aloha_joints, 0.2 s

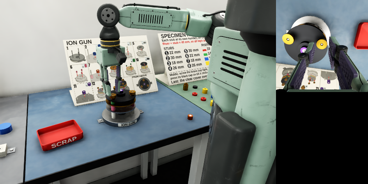R joints 38 110 -78 109 113 -94 60, 640 159 139, 0 0 -100, -25 97 0, 30. Torso joints 596. Base. Camera -15 299 418, 86 -31 -40, -34 -94 1
[0.655, 1.920, -1.360, 1.904, 1.970, -1.645, 1.045, 0.25, 0.596, 0.000, 0.000, 0.000]

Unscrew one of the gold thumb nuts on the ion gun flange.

[0.662, 1.943, -1.375, 1.908, 1.986, -1.622, 1.537, 0.25, 0.597, 0.000, 0.000, 0.000]
